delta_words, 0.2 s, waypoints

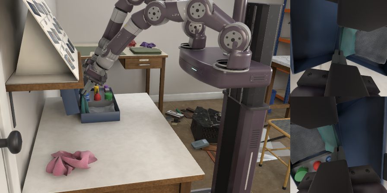R -286 429 1313, -47 83 -32, -82 -54 -19, 4. L -263 432 1219, -55 83 7, 82 53 21, 4. Base. Camera 574, 1 35 94, 100 -3 0

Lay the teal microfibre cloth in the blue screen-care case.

R right 15 down 11 away 4 tipaway 1 tipright 3 close 4 L right 14 down 11 away 3 tipaway 1 tipright 3 close 4 B500500500
